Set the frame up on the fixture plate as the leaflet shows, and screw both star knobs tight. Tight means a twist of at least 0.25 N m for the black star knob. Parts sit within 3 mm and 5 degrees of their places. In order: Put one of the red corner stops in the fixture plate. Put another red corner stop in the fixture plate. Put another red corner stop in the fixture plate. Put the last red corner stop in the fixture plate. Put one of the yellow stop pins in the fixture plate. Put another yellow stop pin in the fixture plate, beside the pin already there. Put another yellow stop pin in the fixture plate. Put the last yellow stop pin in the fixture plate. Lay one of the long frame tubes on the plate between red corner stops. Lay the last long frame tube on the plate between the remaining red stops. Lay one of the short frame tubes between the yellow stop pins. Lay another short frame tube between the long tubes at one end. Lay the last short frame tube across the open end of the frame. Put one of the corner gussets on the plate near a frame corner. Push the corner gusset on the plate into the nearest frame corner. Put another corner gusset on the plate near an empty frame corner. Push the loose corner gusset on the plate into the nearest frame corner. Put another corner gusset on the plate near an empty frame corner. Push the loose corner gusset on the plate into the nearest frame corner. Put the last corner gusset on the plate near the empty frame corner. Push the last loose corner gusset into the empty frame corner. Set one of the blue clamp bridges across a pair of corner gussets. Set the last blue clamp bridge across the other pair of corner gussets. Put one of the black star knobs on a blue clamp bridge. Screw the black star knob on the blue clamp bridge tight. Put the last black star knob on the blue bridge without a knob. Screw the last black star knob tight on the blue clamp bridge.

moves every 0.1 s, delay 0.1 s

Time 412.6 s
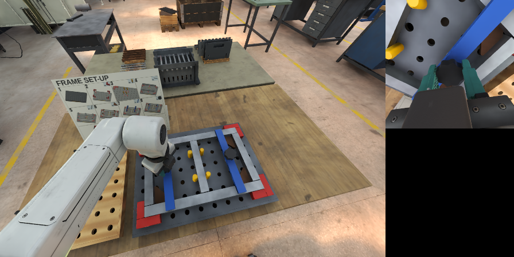C555 R478618288500600500444500417043e465541208 E488555

R499502500500520500500
R499502500500520500500
R499502500500520500500
R499502500500519500500
R499502500500519500500
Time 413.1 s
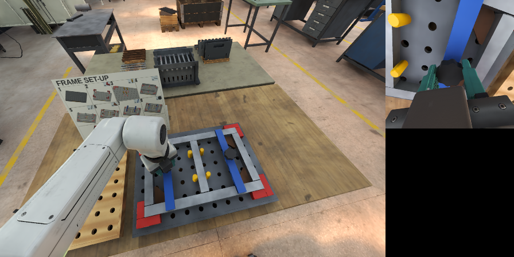C555 R478618288500600500418500442043e465540209 E488555

R499502500500520500500e500502499
R499502500500520500500
R499502500500519500500
R499502500500518500515
R499502500500512500507
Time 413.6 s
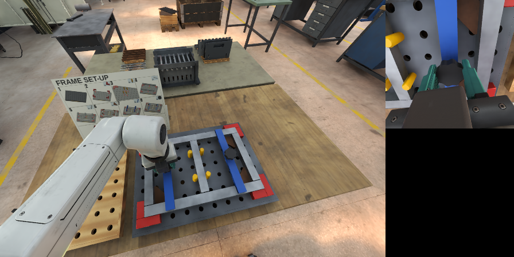C555 R478618288500600500403500475043e465540209 E488555

hold
hold
hold
hold
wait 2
R500499500500477500500
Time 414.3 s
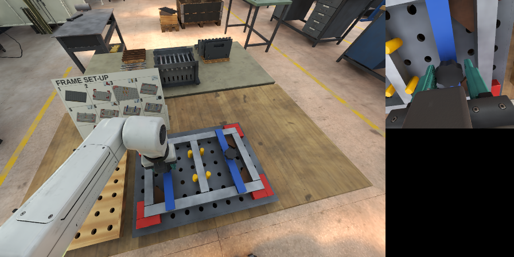C555 R478619288500600500403500477050e465540209 E488555

R500499500500453500500
R500500500500443500500
R501500499500442500500e502509497
R500500500500442501500
R500500500500442501500
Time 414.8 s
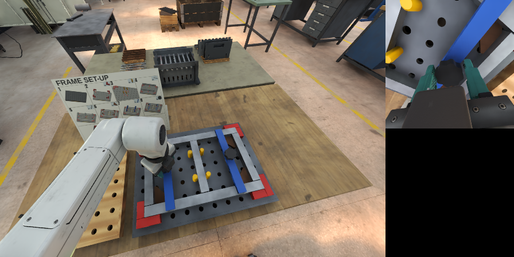C555 R478619287500600500463500407050e466545207 E488555

R500500500500442500500e502510497
R500500500500443500500
R500499500500443500500
R501500500500442500500
R500500500500442500500e504513499
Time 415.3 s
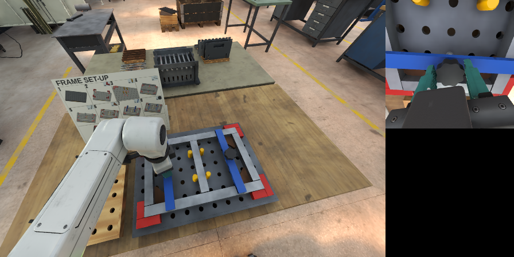C555 R478619288500600500563500422050e468552206 E488555

R500500500500443500500
R500499500500443500500
R501500499500442500500e505514499
R500500500500442500500
R500500500500442500500
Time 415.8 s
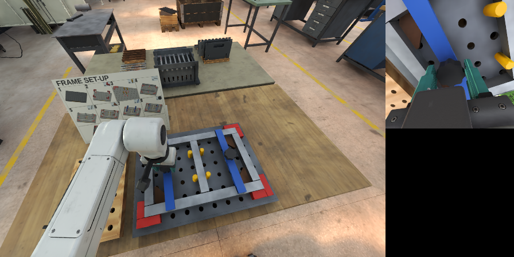C555 R478619288500600500599500517050e470560205 E488555

R500500500500442500500e506517500
R500500500500443500500
R501500500500443500500
R501500500500442500500e509518501
R500499500500442500500
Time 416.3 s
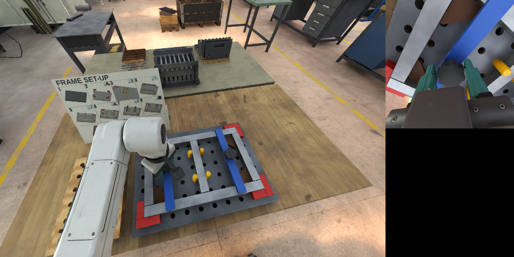C555 R478619287500600500534500594050e474569205 E488555

R500499500500443500500
R500500500500443500500e511520503
R500500500500442500500
R500500500500442500500e512519504
R501500500500446500482
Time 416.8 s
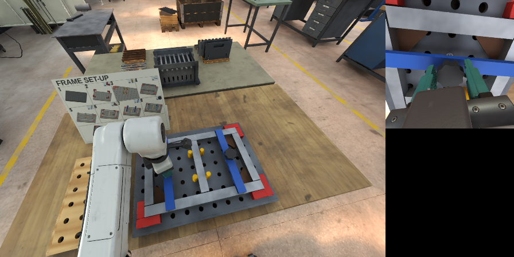C555 R478619288500600500434500576050e481580207 E488555

R500500499500466500500
R500500500500487500500
hold
hold
hold
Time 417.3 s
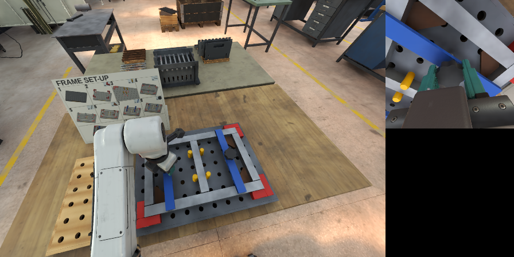C555 R478619287500600500415500552043e483583208 E488555

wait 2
R500499501500526500500e479468493
R500499500500551500500e471453491
R500500500500561500500
R500500500500562501500e486474498
R500500500500562501500
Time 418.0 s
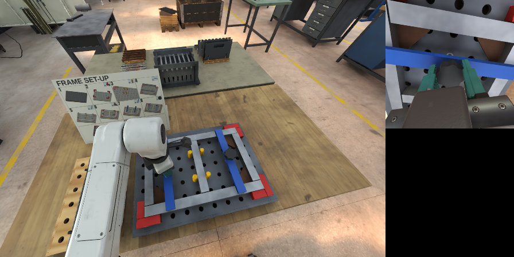C555 R478619287500600500467500594043e474568205 E488555

R500500500500561500500
R500500499500561500500e491478499
R500500499500561500500
R500500499500561500500
R500499499500561500500
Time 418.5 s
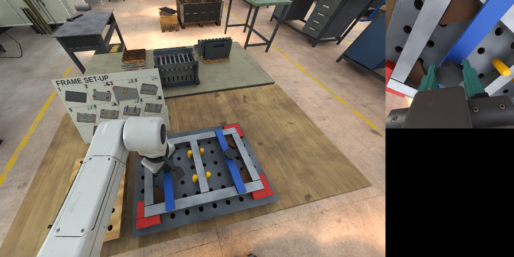C555 R478619288500600500571500571043e470558206 E488555

R500499498500559500500
R500499498500557500500
R500499498500557500500
R499499498500559500500
R499500498500561500500
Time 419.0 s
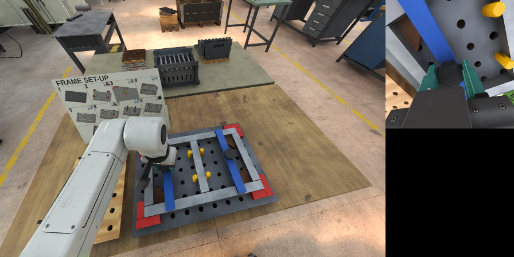C555 R478619288500600500596500472043e468552206 E488555

R499500498500561500500e496485501
R499500498500561500500
R498500498500561500500
R498500499500561500500e497486502
R498500499500560500500
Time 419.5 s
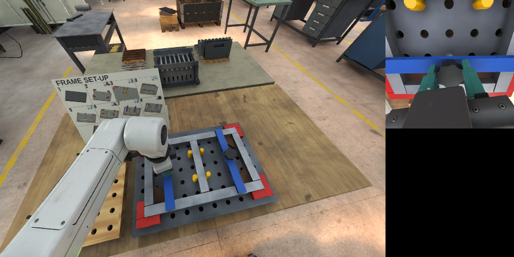C555 R478619288500600500516500401043e466545207 E488555

R498500499500548500500
R498499499500532500500
R498499500500522500500
R498499500500520500500
R498499500500520500500
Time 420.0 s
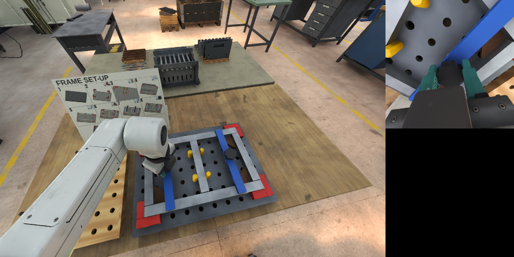C555 R478619287500600500449500414043e465542208 E488555

R498499500500520500500e499493501
R498499500500520500500
R498499500500519500500
R498499500500519500500
R498499500500519500500
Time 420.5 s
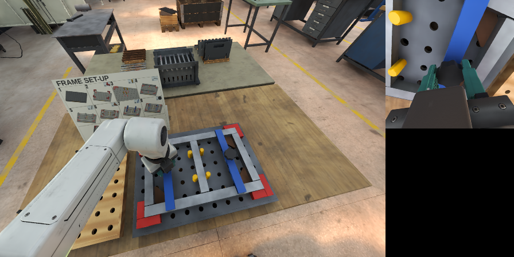C555 R478620287500600500422500438043e465540209 E488555

R498499500500519500500
R498499500500519500514e500502498
R498499500500515500507
hold
hold
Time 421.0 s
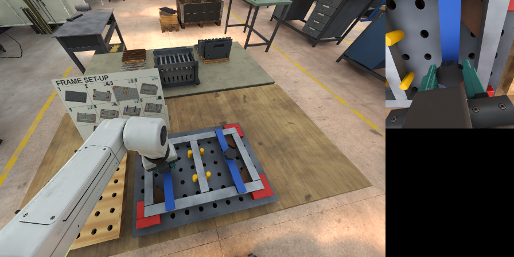C555 R478619287500600500406500465043e465540208 E488555

hold
R500500500
hold
hold
R501500500500496500500
R501499500500477500500
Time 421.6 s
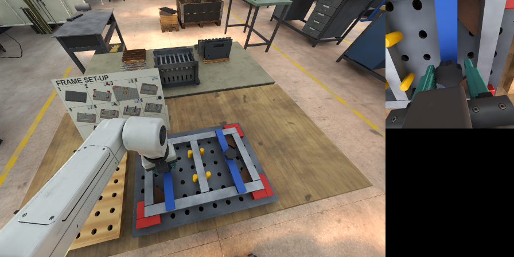C555 R478619287500600500407500464050e465541208 E488555

R500499500500456500500
R500500500500444500500
R500500500500442500500e502510498
R500500500500442501500
R500499500500443501500
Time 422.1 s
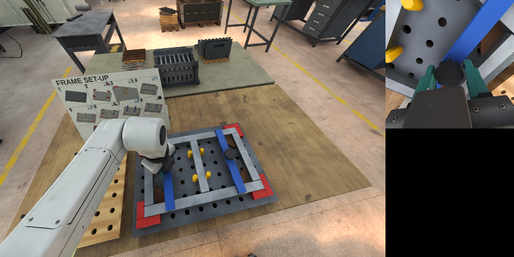C555 R478619287500600500465500406050e466546207 E488555

R500500500500443500500e503511498
R500500500500442500500
R500500500500442500500
R501500500500442500500e503512498
R500499500500442500500
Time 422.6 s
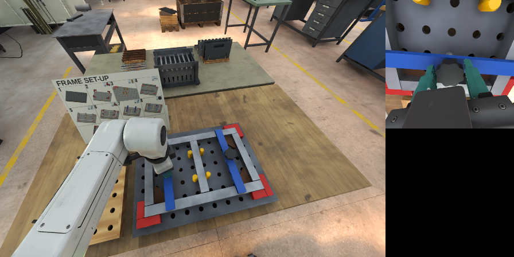C555 R478619287500600500565500424050e468553206 E488555

R500499500500443500500
R500500500500443500500
R500500500500442500500e505515499
R500500500500442500500
R500500500500442500500
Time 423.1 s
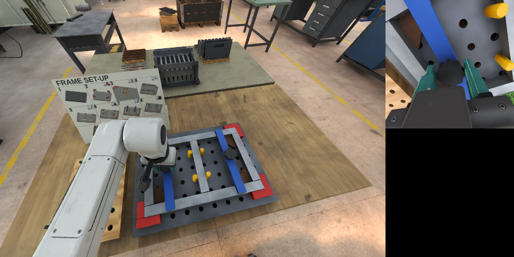C555 R478619288500600500598500519050e471561205 E488555

R501500500500443500500e507516500
R501500500500443500500
R500499500500442500500
R500500499500442500500e510520501
R500500499500443500500
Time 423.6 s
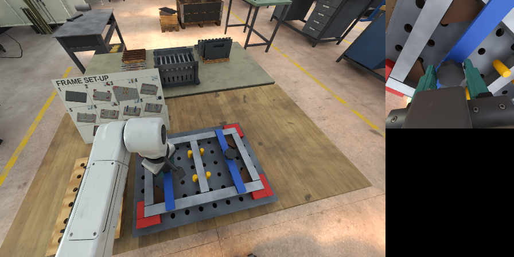C555 R478619287500600500532500595050e475571205 E488555

R500500500500443500500e511519503
R500500501500442500500
R500499500500442500500e512520505
R501500500500443500500
R500500500500446500482e513519506
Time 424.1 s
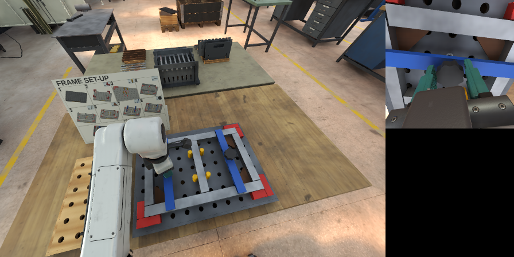C555 R478619287500600500433500574050e482582207 E488555

R501500500500466500500
R500499500500487500500
hold
R500500500
hold
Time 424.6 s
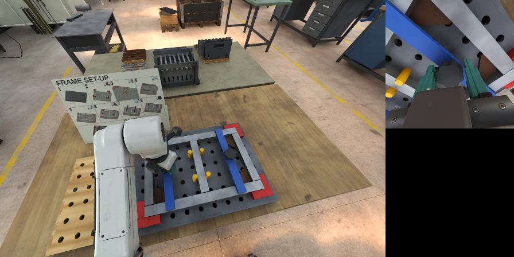C555 R478619287500600500409500541044e484585209 E488555

hold
hold
R500500501500524501500e478468492
R500500500500547501500e465444488
R499500500500557500500e472451492
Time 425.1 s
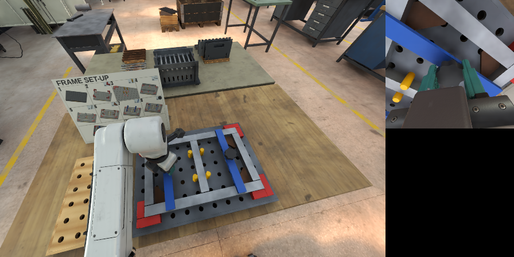C555 R478619288500600500427500568043e477574206 E488555

R499500500500558501500
R500500500500558501500e490479499
R500500500500558500500
R500500500500558500500e491479499
R500500499501558500500
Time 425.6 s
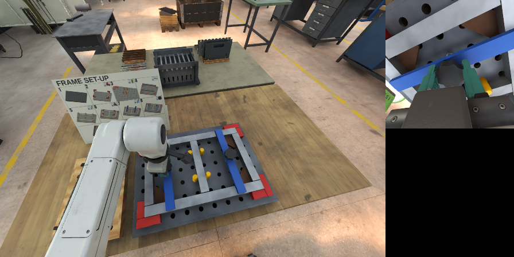C555 R478619288500600500523500597043e471561205 E488555

R500500499501556500500
R500500499500555500500
R500500499500556500500
R500500499501557500500
R500500499500557500500
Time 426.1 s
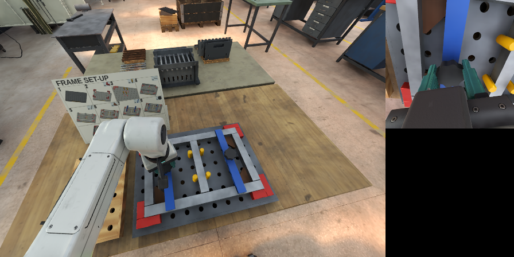C555 R478619288500600500596500530043e468554206 E488555

R500500498500557500500
R499500498500558500500
R499500498500558500500e496485501
R499500498500557500500
R499500499500557500500
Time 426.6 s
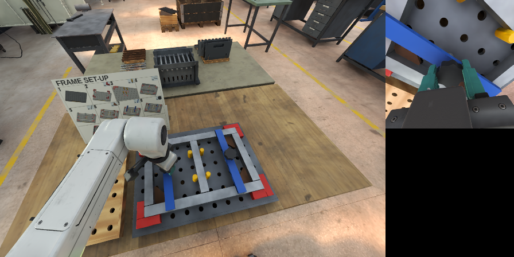C555 R478619288500600500565500424043e466547207 E488555

R499500499500558500500e498489503
R499500499500558500500
R498500499500557500500
R498500499500557500500e498489502
R498500499500557500500
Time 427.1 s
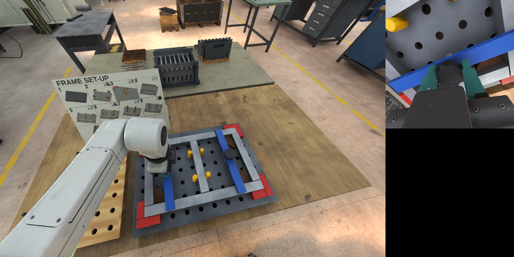C555 R478620288500600500477500403043e465542208 E488555

R498500499500558500500
R498500500500558500500
R498500500500555500514
R499500500500536500507
R499500500500514500500
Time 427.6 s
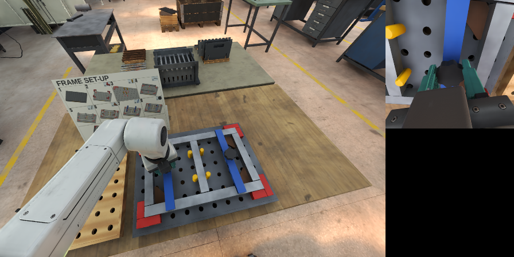C555 R478620287500600500408500461043e465539209 E488555

hold
hold
hold
hold
hold
R500499500500477500500
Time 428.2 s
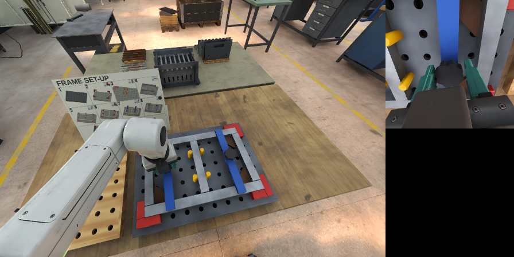C555 R478620287500600500407500463050e465539209 E488555

R500500500500453500500
R500500500500443500500
R500500500500443500500
R500499500500442500500e501507497
R501500499500442500500
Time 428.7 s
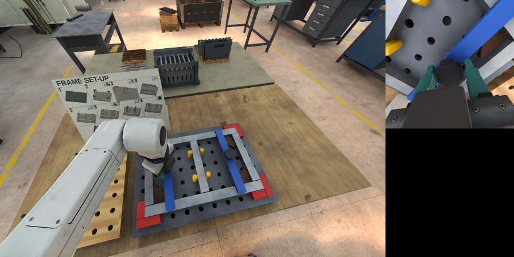C555 R478620288501600500477500403050e466545207 E488555

R500499500499442500500
R500500500499442500500
R500500500500443500500e503511498
R500500500500443500500
R500500500500442500500
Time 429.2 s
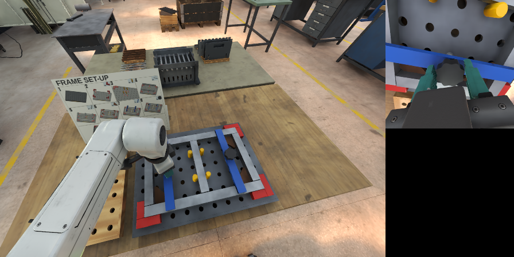C555 R478620287501600500573500432050e467551206 E488555

R500500500500442500500
R501500499499442500500e504512499
R501500500499442500500
R500500500500443500500
R500500500500443500500e506517498
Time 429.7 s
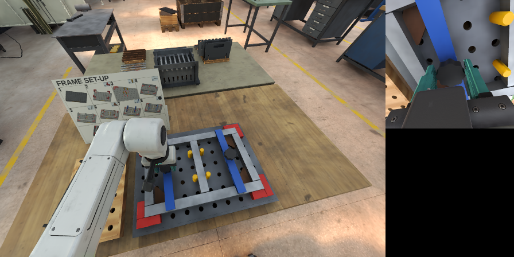C555 R478620287500600500595499531050e470559205 E488555

R500499500500442500500
R500499500500442500500
R500500500500443500500e507517500
R500500500499443500500
R501500500499442500500
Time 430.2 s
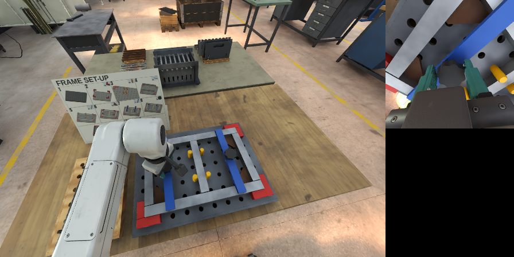C555 R478619287500600500520500598050e474568205 E488555

R501500500500442500500e510519502
R500500500500443501500
R500499500500443501500
R501500500500442500500e513520504
R500500500500446500482
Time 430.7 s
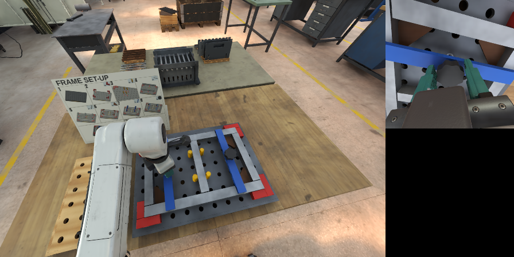C555 R478619287500600500424500565050e480579207 E488555

R500500500500466500500
R500500500500487500500
hold
hold
hold
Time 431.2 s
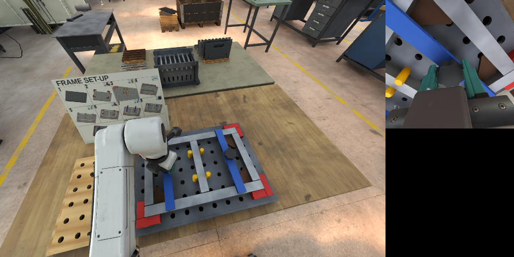C555 R478620287500600500408500539043e482583208 E488555

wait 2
R499500500500524501500e479468493
R499500500500548501500e472454491
R499500500500558501500
R499500500500559501500e487475498
R500500500500559501500
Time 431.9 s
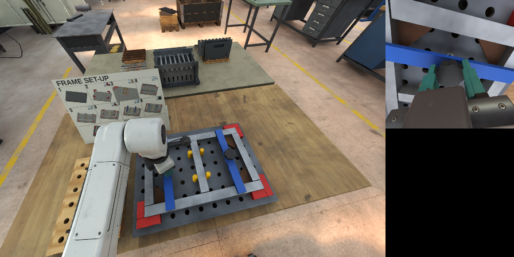C555 R478620288500600500460500592043e474568205 E488555

R500500500500559500500
R500500499500559500500e492480499
R500500499501558500500
R500500499501556500500
R500500499500556500500
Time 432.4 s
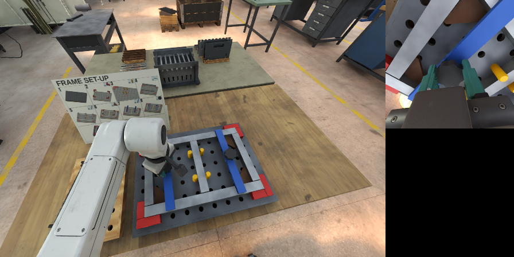C555 R478620288500600500560500580043e470559206 E488555

R500500499500557500500
R500500499500557500500
R500500499500557500500
R499500499500558500500
R499500499500558500500e496486501
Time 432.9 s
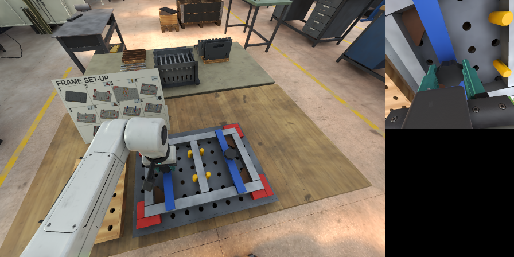C555 R478620288500600500599500487043e468553206 E488555

R499500499500558500500
R499500499500558500500
R499500499500558500500e497487502
R499500499500558500500
R499500499500556500500
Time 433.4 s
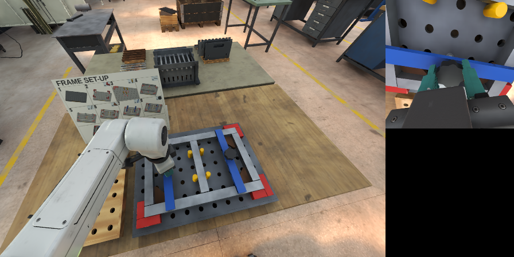C555 R478620288500600500527500404043e466546207 E488555

R499500499500544500500e498490502
R498500499500529500500
R498500499500521500500
R498500499500519500500
R499500499500519500500
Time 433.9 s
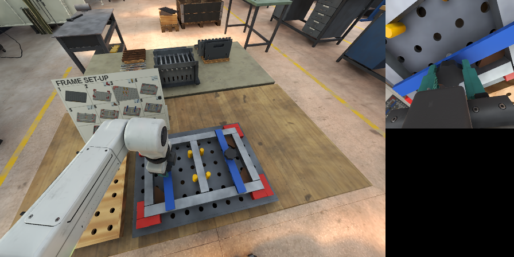C555 R478620288500600500481500402043e465542208 E488555

R499500499500519500500
R499500499500519500500
R498500499500519500500
R498500499500519500500
R498500500500519500500
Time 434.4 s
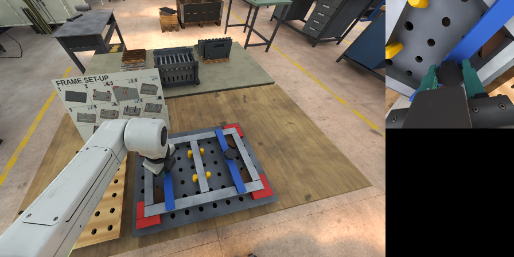C555 R478620287500600500447500415043e465541208 E488555

R499500500500519500500e499494502
R499500500500520500500
R499500500500533500500e500500500
R498500500500545500514
R499500500500534500507
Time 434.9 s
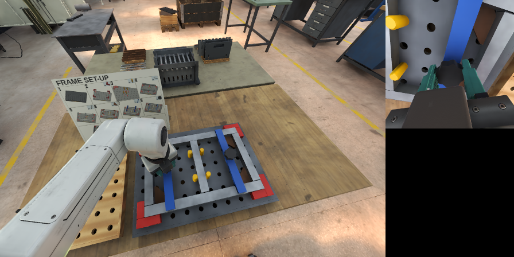C555 R478620288500600500411500454043e465540209 E488555

R499500500500514500500
R499500500500503500500
hold
hold
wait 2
R500499500500476500500
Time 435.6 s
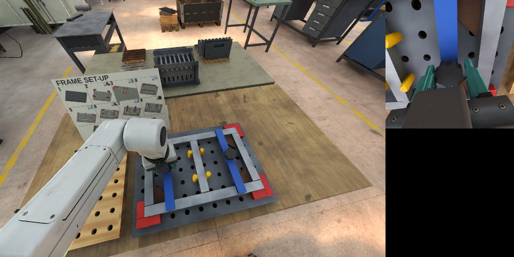C555 R478620287500600500406500466050e465540209 E488555

R500499500500452500500
R500500499500442500500e502509498
R501500500500442500500
R500500500500442500500
R500500499499442500500e502511499
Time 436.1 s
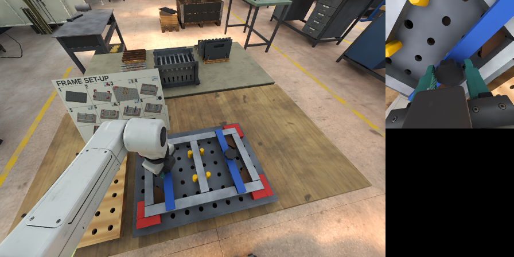C555 R478620287500600500475500403050e466545207 E488555

R500499500499441500500
R500499500500441500500e502509497
R500500500500442500500
R500500500500442500500
R501501500500442500500
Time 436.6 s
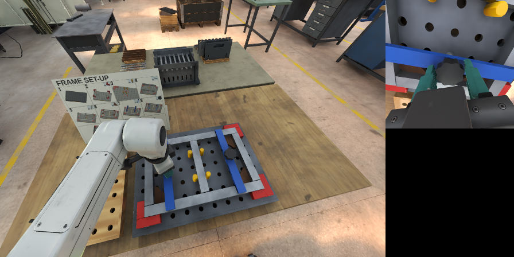C555 R478620287500600500573500432050e467551206 E488555

R500500500500441500500e504513499
R500500500499441500500
R500499500500442500500
R500500499500442500500e505514498
R500500499500442500500
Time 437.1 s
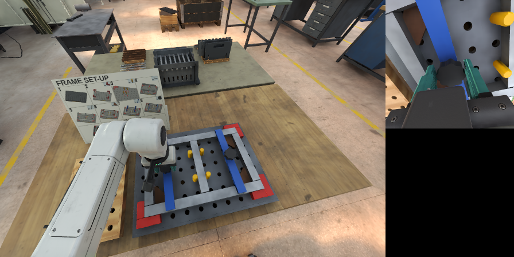C555 R478620287500600500595500532050e470559205 E488555

R500500500500441500500
R501499500500441500500
R501499500500442500500e508517502
R500500500500442500500
R500500500500442500500
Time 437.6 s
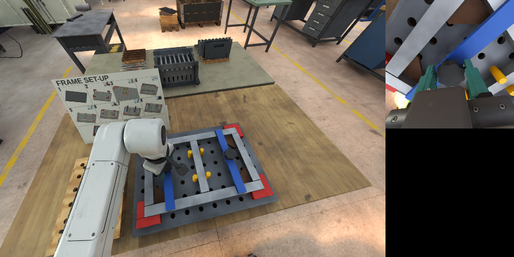C555 R478620287500600500518500598050e474569205 E488555

R500500500500446500482e509518503
R501500500500465500500
hold
hold
hold
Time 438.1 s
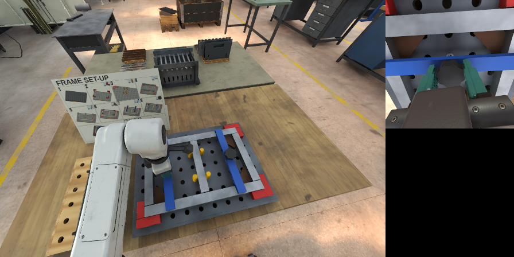C555 R478620288500600501466499594044e477574205 E488555

hold
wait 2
R500500500499522500500
R500500500499544500500e491483499
R500500499499553500500
R500500499499553500500
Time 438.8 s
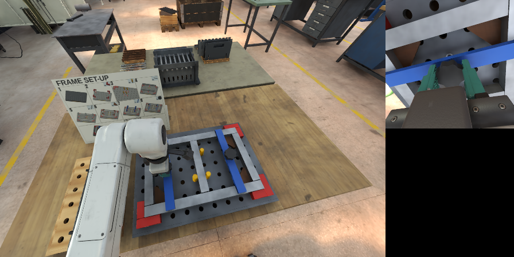C555 R478620288500600501506499600043e474569205 E488555

R500500499499553500500e490480500
R500500499499554500500
R500500499500554501500
R500500499500554501500e493482501
R500500498500554501500
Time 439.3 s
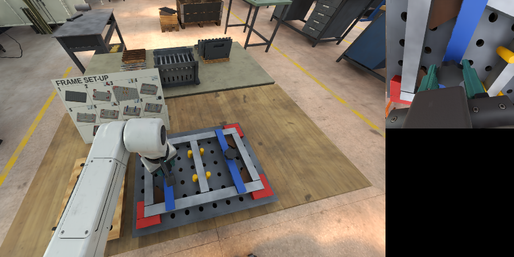C555 R478620288500600501591499542043e470560205 E488555

R500500498500553501500
R499500498500553501500
R499500498500554501500e495483502
R499500498500554501500
R499500498500550501500
